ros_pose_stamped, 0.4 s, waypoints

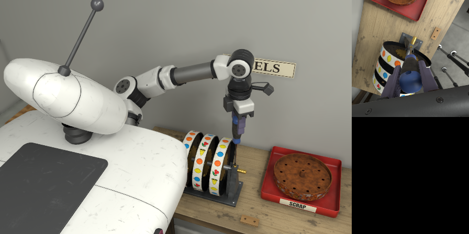R 606 -233 322, 2 -1 -100, -83 -56 -1, 31. Base. Camera -238 -374 1009, 74 30 -60, 34 -94 -6
pose: {position: {x: 0.6057, y: -0.2333, z: 0.3222}, orientation: {x: 0.883, y: -0.470, z: 0.014, w: 0.001}}
gripper: {position: 0.0315}
base: {forward: 0.0000, left: 0.0000, turn_left: 0.000}

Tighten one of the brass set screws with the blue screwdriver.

pose: {position: {x: 0.6026, y: -0.2341, z: 0.3201}, orientation: {x: 0.584, y: -0.812, z: 0.008, w: 0.006}}
gripper: {position: 0.0217}
base: {forward: 0.0000, left: 0.0001, turn_left: 0.000}
